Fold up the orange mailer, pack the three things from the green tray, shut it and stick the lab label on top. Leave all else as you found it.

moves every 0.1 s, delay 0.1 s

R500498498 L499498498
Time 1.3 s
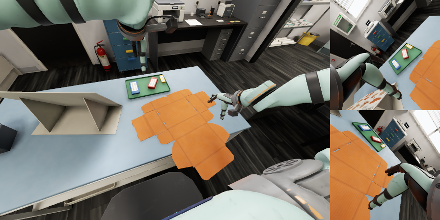C553 R563598328500600500469500595081t513490603i518589604m503590605e608500271 L482550339500600500531500405080t513510603i518411604m503410605e424510279 E481545

E491500
E469500
E437500
E405500
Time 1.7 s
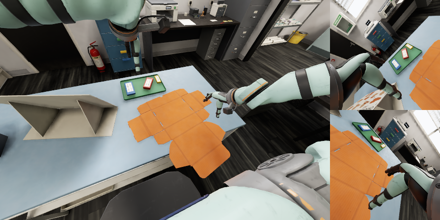C553 R552598334500600500458500591081t513490603i518589604m503590605e603500283 L469550336500600500542500409080t513510603i518411604m503410605e419510270 E475545

L500499499 E379500
E364499
E362499
E372499
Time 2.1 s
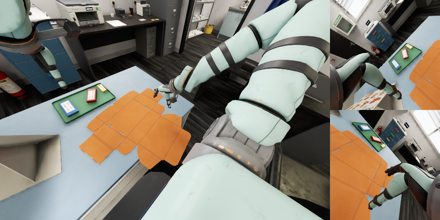C549 R489599346500600500416500555081t513490603i518589604m503590605e559501330 L418552304500600500584500445080t513510603i518411604m503410605e410512221 E443545

E395500
E427500
hold
hold
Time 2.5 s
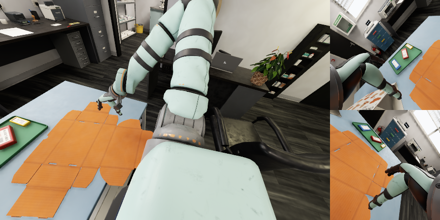C546 R447600334500600500402500520081t513490603i518589604m503590605e518502345 L396553268500600500598500480080t513510603i518411604m503410605e420513188 E421545

hold
hold
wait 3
E503500
E515500
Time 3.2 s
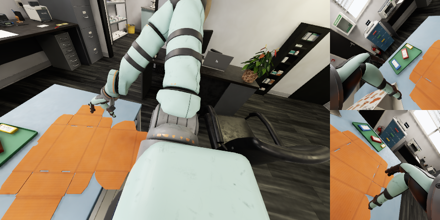C546 R445601333500600500402500518081t513490603i518589604m503590605e516502345 L396553267500600500598500482080t513510603i518411604m503410605e421513187 E420545

E535500
E559500
E583500
E606500
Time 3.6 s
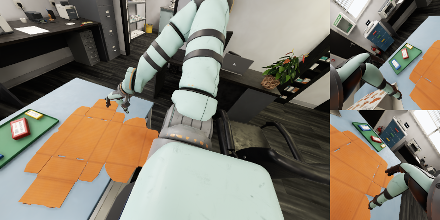C548 R469600342500600500408500539081t513490603i518589604m503590605e540502339 L406552289500600500592500461080t513510603i518411604m503410605e413512205 E433545

E626500
E644500
E658500
E669500
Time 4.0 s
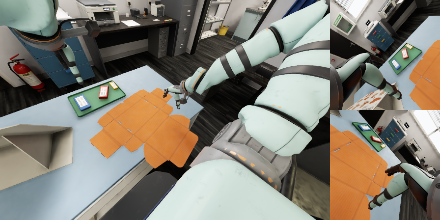C552 R538599340500600500446500584081t513490603i518589604m503590605e595500296 L456551331500600500553500416080t513510603i518411604m503410605e414511259 E467545

E675500
E678500
R499498499 E677500
E671500
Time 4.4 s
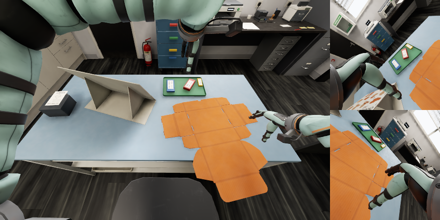C553 R604598282500600500521500598081t513490603i518589604m503590605e614500211 L539550333500600500479500402080t513510603i518411604m503410605e459510310 E512545

E662500
E649500
E632500
E612500
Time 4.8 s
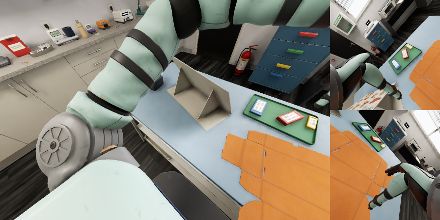C550 R613599205500600500578500563081t513490603i518589604m503590605e577501144 L595551285500600500422500437080t513510603i518411604m503410605e518511318 E551545

E590500
E566500
E541500
hold
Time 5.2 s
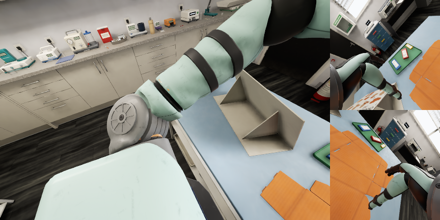C547 R599600169500600500594500534081t513490603i518589604m503590605e544502123 L608552251500600500406500466080t513510603i518411604m503410605e546512307 E570545

hold
hold
hold
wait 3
L498499504499501500500
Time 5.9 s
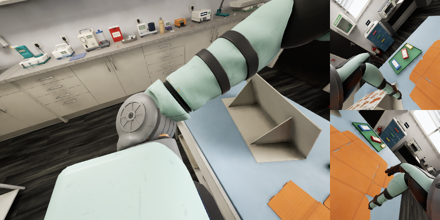C547 R597600166500600500595500531081t513490603i518589604m503590605e541502122 L609552248500600500405500469080t513510603i518411604m503410605e548512306 E572545

L495499512497503502500
L492500526494505504500e496517532
L488501544491508505500e491531551
L482501562490509504500e479539564
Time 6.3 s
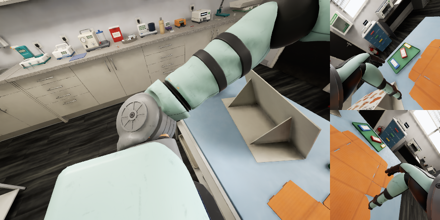C547 R597600166500600500595500531081t513490603i518589604m503590605e541502122 L606553256496600494403494475080t513510603i518411604m503410605e546520321 E572545

L476502575492509502500e466543568
L469502582496509499500e453541565
L462503582502507496500e443535557
R498499499 L458504574507505495500e439525545
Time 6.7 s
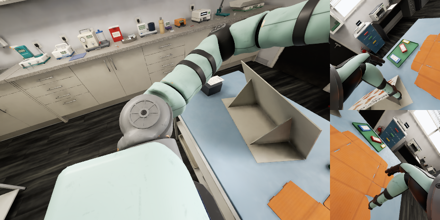C547 R597600166500600500595500531081t513490603i518589604m503590605e540502121 L595554288495599485401493489080t513510603i518411604m503410605e525536348 E572545

L459502560510504496500e443514532
L467502542510503498500e458509519
L479501524507501500500e476504509
L491500510504500501500
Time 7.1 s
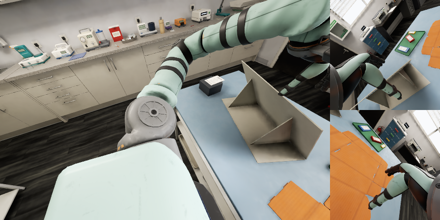C547 R597600166500600500595500531081t513490603i518589604m503590605e541502121 L580556311501600498400501494080t513510603i518411604m503410605e506541358 E572545

hold
hold
hold
hold
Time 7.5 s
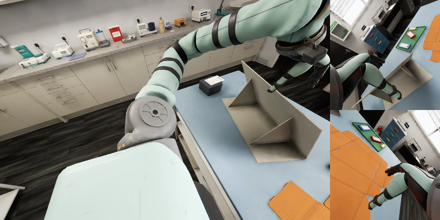C547 R597600166500600500595500531081t513490603i518589604m503590605e541502121 L579556313500600500400500494080t513510603i518411604m503410605e505541359 E572545

hold
L498498500
L498497500
hold
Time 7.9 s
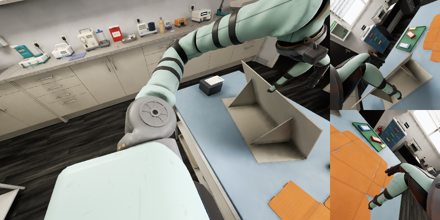C547 R597600166500600500595500531081t513490603i518589604m503590605e541502121 L579556313500600500400500494080t513510603i518411604m503410605e505541359 E572545

hold
hold
R501497500500501499500
R508493501501502497500e500507494
R519487502502505493500e499515486
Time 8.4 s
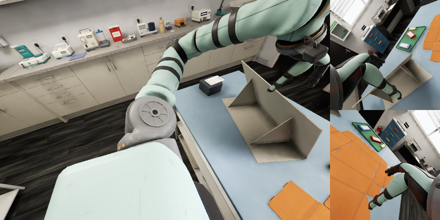C547 R598599166501600500595499530081t513490603i518589604m503590605e541503120 L579555313500600500400500494080t513510603i518411604m503410605e505541359 E572545

R529481503503508490500e501524480
R534475506504510490500e505534476
R535471511505510492500e511543476
R532469519505508495500e521549482
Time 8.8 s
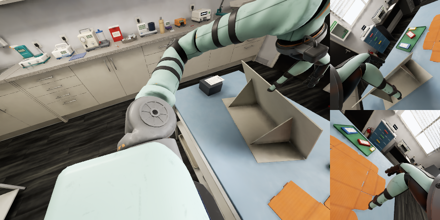C547 R612590168514599504597485517081t513490603i518589604m503590605e543516111 L579555313500600500400500494080t513510603i518411604m503410605e505540359 E572545

R526468529505504499500e531551491
R517467539504499503500e540549502
R507466547501492506500e547541515
R496464552498486507500e550532525
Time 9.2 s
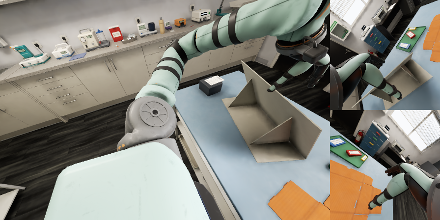C547 R622577183512599511598486514081t513490603i518589604m503590605e559537111 L579556313500600500400500494080t513510603i518411604m503410605e505540359 E572545

R488463552496481506500e547522532
R482465547494479505500e541510535
R481469539494479503500e533503534
R483474528494483501500e524499528 L498498500
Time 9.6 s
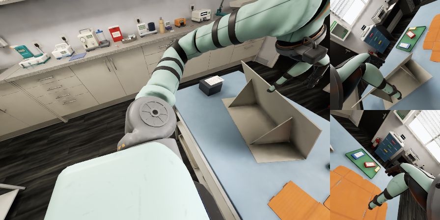C547 R615560206500600504589498546081t513490603i518589604m503590605e577542125 L579556313500600500400500494080t513510603i518411604m503410605e505540358 E572545

R488483517496489500500e515499519
R494491507499495500500e507501509
hold
R499499499500500500500
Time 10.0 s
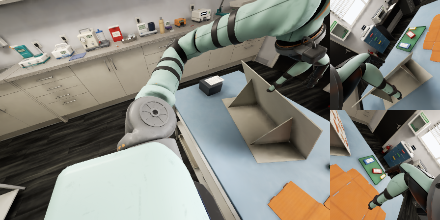C547 R613556211500600500584500555081t513490603i518589604m503590605e581541130 L578556313500600500400500494080t513510603i518411604m503410605e505540358 E572545

hold
hold
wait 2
R498498499
hold
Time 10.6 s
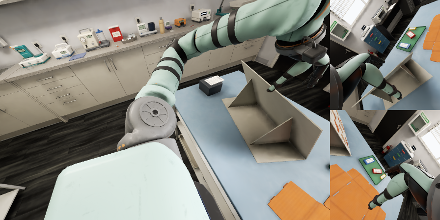C547 R613556211500600500584500555081t513490603i518589604m503590605e581541130 L578556313500600500400500494080t513510603i518411604m503410605e505540359 E572545

R498498499
hold
hold
hold
B499502499
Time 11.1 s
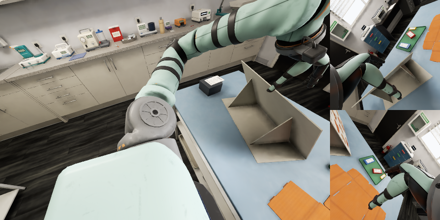C547 R612556211500600500584500555081t513490603i518589604m503590605e580541130 L578556313500600500400500494080t513510603i518411604m503410605e505540359 E572545

B497504497
B495507495
B492510493
B490513491
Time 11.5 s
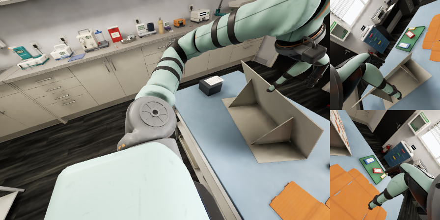C547 R612556211500600500584500555081t513490603i518589604m503590605e580541131 L578556313500600500400500494080t513510603i518411604m503410605e504540359 E572545

B489516489
B487518487
B485521485
B483524483
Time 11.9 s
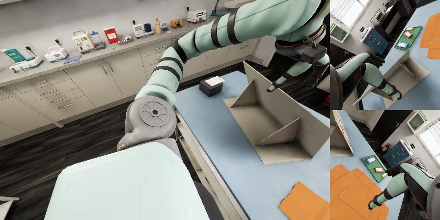C547 R612556211500600500584500555081t513490603i518589604m503590605e580541131 L578556313500600500400500494080t513510603i518411604m503410605e504540359 E572545

B481527481
B479529479
B477531478
B475534476
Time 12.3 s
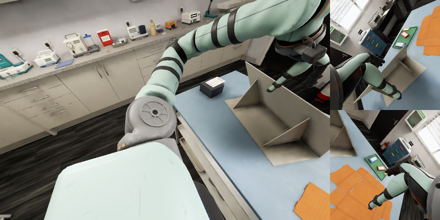C547 R612556211500600500584500555081t513490603i518589604m503590605e580541130 L578556313500600500400500494080t513510603i518411604m503410605e505540359 E572545

B474537474
B473539473
B471541471
B470543469
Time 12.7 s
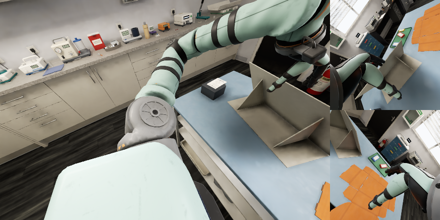C547 R612556211500600500584500555081t513490603i518589604m503590605e580541131 L578556313500600500400500494080t513510603i518411604m503410605e505540359 E572545

B468546468
B467547467
B466549466
B465551465
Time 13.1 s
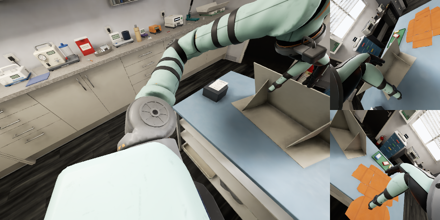C547 R612556211500600500584500555081t513490603i518589604m503590605e580541131 L578556313500600500400500494080t513510603i518411604m503410605e505540359 E572545

B463553463
B462554462
B462555461
B462556461
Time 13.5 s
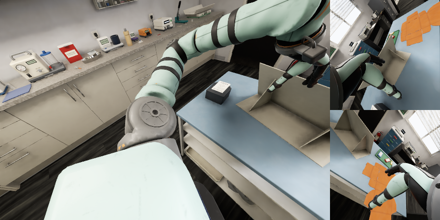C547 R612556211500600500584500555081t513490603i518589604m503590605e581541131 L579556313500600500400500494080t513510603i518411604m503410605e505540359 E572545

B460558460
B459559459
B459559458
B459560458
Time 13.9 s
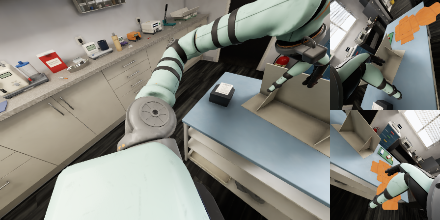C547 R612556211500600500584500555081t513490603i518589604m503590605e581541131 L579556313500600500400500494080t513510603i518411604m503410605e505540359 E572545

B459561458
B458561457
B458562457
B458562457
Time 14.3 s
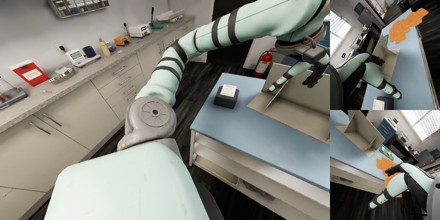C547 R612556211500600500584500555081t513490603i518589604m503590605e580541131 L579556313500600500400500494080t513510603i518411604m503410605e505541359 E572545

B458562457
B458562457
B458562457
B458561458
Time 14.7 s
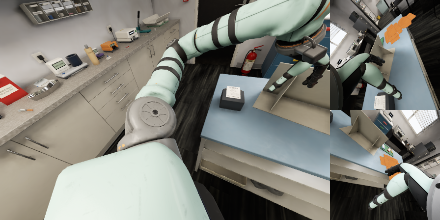C547 R612556211500600500584500555081t513490603i518589604m503590605e581541131 L579556313500600500400500494080t513510603i518411604m503410605e505541359 E572545

B458560458
B459560458
B459559459
B460558459
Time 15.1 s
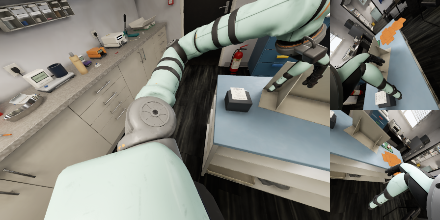C547 R612556211500600500584500555081t513490603i518589604m503590605e581541131 L579556313500600500400500494080t513510603i518411604m503410605e505541359 E572545

B461557460
B462556461
B463554462
B463553463
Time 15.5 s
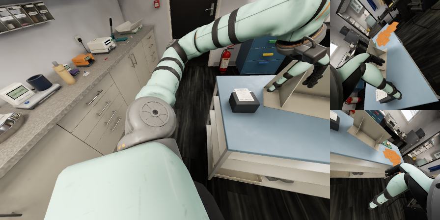C547 R613556211500600500584500555081t513490603i518589604m503590605e581541130 L579556313500600500400500494080t513510603i518411604m503410605e505541359 E572545

B464551465
B466549466
B467547466
B468546467
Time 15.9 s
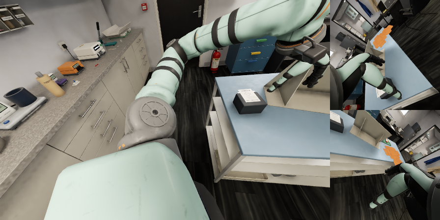C547 R613556211500600500584500555081t513490603i518589604m503590605e581541130 L579556313500600500400500494080t513510603i518411604m503410605e506541358 E572545

B470544469
B471542471
B472540473
B474537474
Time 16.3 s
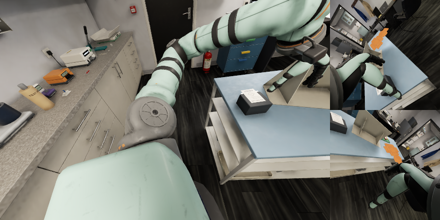C547 R612556211500600500584500555081t513490603i518589604m503590605e581541130 L579556313500600500400500494080t513510603i518411604m503410605e505541358 E572545

B475534475
B477532477
B479530479
B481527481
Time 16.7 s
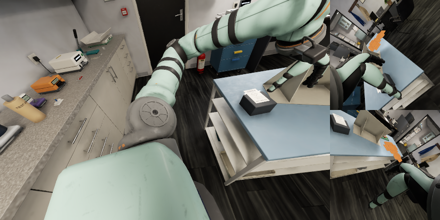C547 R612556211500600500584500555081t513490603i518589604m503590605e581541130 L579556313500600500400500494080t513510603i518411604m503410605e505541359 E572545

B482524483
B484522485
B486519486
B488516488
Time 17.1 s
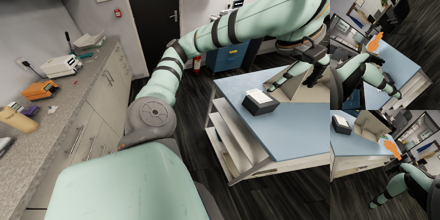C547 R612556211500600500584500555081t513490603i518589604m503590605e581541130 L579556313500600500400500494080t513510603i518411604m503410605e505541358 E572545

B490514490
B492511493
B494508495
B497505496
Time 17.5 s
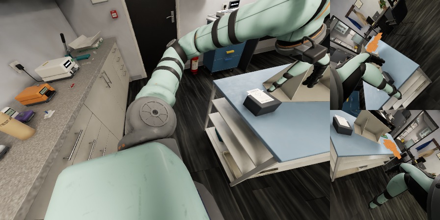C547 R612556211500600500584500555081t513490603i518589604m503590605e581541130 L579556313500600500400500494080t513510603i518411604m503410605e505541358 E572545

hold
hold
hold
R499498499
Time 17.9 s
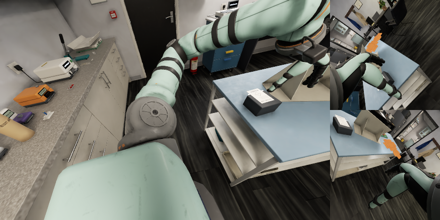C547 R612556211500600500584500555081t513490603i518589604m503590605e580541130 L579556313500600500400500494080t513510603i518411604m503410605e505541359 E572545

hold
hold
hold
hold
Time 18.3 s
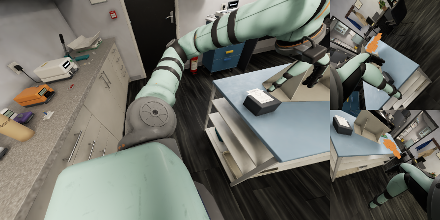C547 R612556211500600500584500555081t513490603i518589604m503590605e581541130 L579556313500600500400500494080t513510603i518411604m503410605e505540358 E572545

hold
B500501499
B499504498
B499508496
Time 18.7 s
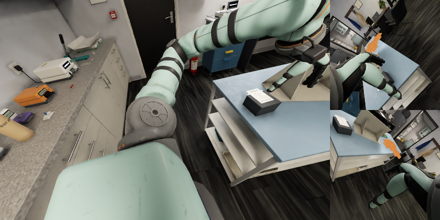C547 R612556211500600500584500555081t513490603i518589604m503590605e580541131 L578556313500600500400500494080t513510603i518411604m503410605e504540359 E572545

B498511494
B498515493
B498518491
B497521489
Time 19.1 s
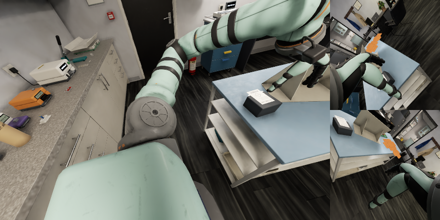C547 R612556211500600500584500555081t513490603i518589604m503590605e580541131 L578556313500600500400500494080t513510603i518411604m503410605e505540359 E572545

B496525488
B496528486
B496532484
B495535482
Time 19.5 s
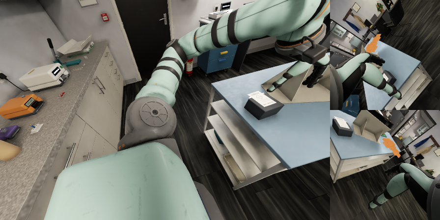C547 R612556211500600500584500555081t513490603i518589604m503590605e580541131 L578556313500600500400500494080t513510603i518411604m503410605e505540359 E572545

B495537481
B495540480
B494544478
B494547476
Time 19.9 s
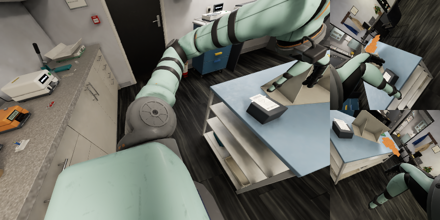C547 R612556211500600500584500555081t513490603i518589604m503590605e580541131 L578556313500600500400500494080t513510603i518411604m503410605e505540359 E572545

B494549475
B493551474
B493554473
B493556472
